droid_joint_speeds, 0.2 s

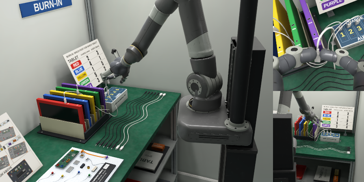R joints 38 10 9 134 -9 -15 117, 571 -268 273, 69 -31 -65, -55 -82 -19, 4, tips 0 -15 159, 30 95 176, 0 12 161, -30 94 177. Torso joints 784. Base. Camera 108 1139 854, 19 -89 -41, -98 -18 -6

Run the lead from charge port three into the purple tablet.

[0.05, 0.39, -0.06, -0.09, 0.08, -1.42, -0.08, 1.00, 0.000, 0.000, 0.000, 0.000, 0.000, 0.000, 0.000, 0.000, 0.000, 0.000, 0.000, 0.000, 0.000, 0.000, 0.000, 0.00]
